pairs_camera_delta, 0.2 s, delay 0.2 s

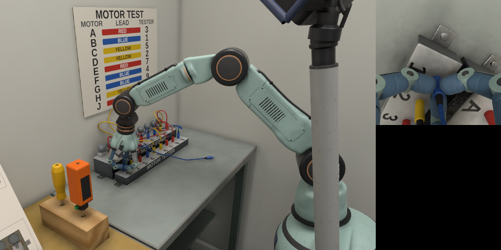R -229 153 1058, -14 89 43, -84 -33 43, 7, tips 0 -12 132, 9 5 132, -10 6 132. Base. Camera 587, 3 -93 -37

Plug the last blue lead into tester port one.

position x=-1 y=+13 z=+6 rotation rx=+0.0 ry=+0.0 rz=-0.1 grip=-2 thumb thumb_x=+0 thumb_y=+17 thumb_z=-13 index index_x=-21 index_y=-12 index_z=-20 middle middle_x=+21 middle_y=-12 middle_z=-19 | base forward=+0 left=+0 turn_left=+0.0
